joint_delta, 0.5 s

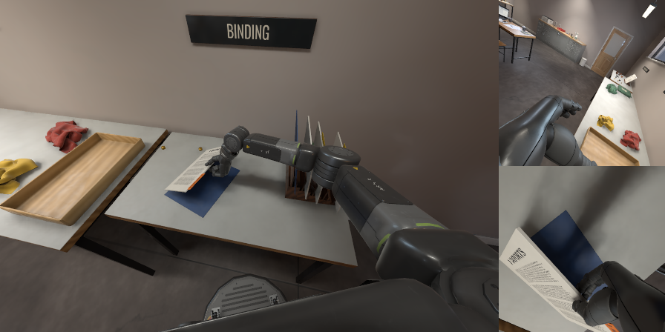R joints 69 14 -81 68 -100 59 -16, 563 75 931, 34 85 -40, -21 -35 -91, 0, tips 16 39 124, 24 53 125, 7 52 125, -10 40 62, -20 38 54. L joints 51 130 0 139 -97 100 -24, 237 467 1392, 84 28 -48, 34 -94 6, 96, tips 15 12 123, 21 -106 124, 4 -106 125, -13 -107 122, -28 -104 102. Torso joints 369. Base. Head -10 48. Camera 70 -12 1459, 66 -12 -75, -17 -98 0

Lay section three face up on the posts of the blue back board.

R480474501454511481466500t504537479i495481490m497482489r500500500l501500500 L500500501500501500500500 B500500500
